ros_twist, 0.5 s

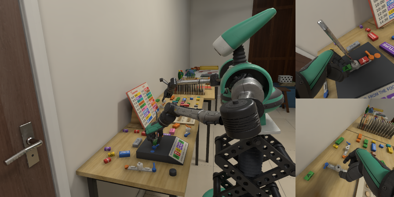R 595 -506 82, 44 6 -90, 12 -99 -1, 17, tips 15 24 125, 15 69 126, 7 43 74, -10 40 66, -21 39 60. L 449 242 68, 0 -16 -99, -100 0 0, 6, tips 16 -31 124, 16 -59 125, 7 -46 63, -10 -43 56, -22 -42 51. Base. Camera 183 1073 519, 32 -91 -25, -95 -32 -4

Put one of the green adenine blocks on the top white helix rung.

right_twist: {linear: {x: 0.000, y: 0.000, z: 0.000}, angular: {x: 0.00, y: 0.00, z: 0.00}}
right_gripper: {position: 0.017}
right_thumb: {thumb_x: 0.000, thumb_y: 0.000, thumb_z: 0.000}
right_index: {index_x: 0.000, index_y: 0.000, index_z: 0.000}
right_middle: {middle_x: 0.000, middle_y: 0.000, middle_z: 0.000}
right_ring: {ring_x: 0.000, ring_y: 0.000, ring_z: 0.000}
right_little: {little_x: 0.000, little_y: 0.000, little_z: 0.000}
left_twist: {linear: {x: 0.000, y: 0.001, z: -0.017}, angular: {x: 0.00, y: 0.00, z: 0.00}}
left_gripper: {position: 0.000}
left_thumb: {thumb_x: 0.000, thumb_y: 0.000, thumb_z: 0.000}
left_index: {index_x: 0.000, index_y: 0.000, index_z: 0.000}
left_middle: {middle_x: 0.000, middle_y: 0.000, middle_z: 0.000}
left_ring: {ring_x: 0.000, ring_y: 0.000, ring_z: 0.000}
left_little: {little_x: 0.000, little_y: 0.000, little_z: 0.000}
cmd_vel: {linear: {x: 0.000, y: 0.000}, angular: {z: 0.000}}
